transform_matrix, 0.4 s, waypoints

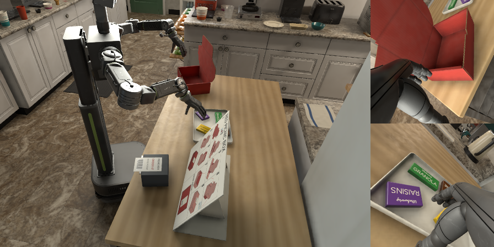R 473 -384 933, 2 -1 -100, 91 -41 2, 81, tips 12 -10 103, 18 86 105, 3 89 105, -10 91 102, -24 88 86. L 507 204 1022, 1 1 -100, -64 76 0, 81, tips 12 11 103, 18 -89 104, 4 -89 105, -11 -90 102, -23 -88 86. Base. Camera 133 -1424 1757, 20 75 -63, 97 -24 3
right matrix: 0.407 0.913 0.021 0.473 0.913 -0.407 -0.008 -0.384 0.002 0.023 -1.000 0.933; gripper: 0.081; thumb: 0.012 -0.010 0.103; index: 0.018 0.086 0.105; middle: 0.003 0.089 0.105; ring: -0.010 0.091 0.102; little: -0.024 0.088 0.086
left matrix: -0.765 -0.644 0.006 0.507 -0.644 0.765 0.006 0.204 -0.008 0.001 -1.000 1.022; gripper: 0.081; thumb: 0.012 0.011 0.103; index: 0.018 -0.089 0.104; middle: 0.004 -0.089 0.105; ring: -0.011 -0.090 0.102; little: -0.023 -0.088 0.086
base: 0.000 0.000 0.000

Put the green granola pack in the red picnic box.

right matrix: 0.371 0.929 0.003 0.608 0.929 -0.371 0.001 -0.417 0.003 0.003 -1.000 0.935; index: 0.018 0.089 0.104; ring: -0.010 0.090 0.102
left matrix: -0.765 -0.644 0.005 0.507 -0.644 0.765 0.006 0.204 -0.008 0.002 -1.000 1.022; ring: -0.010 -0.089 0.102; little: -0.024 -0.088 0.086
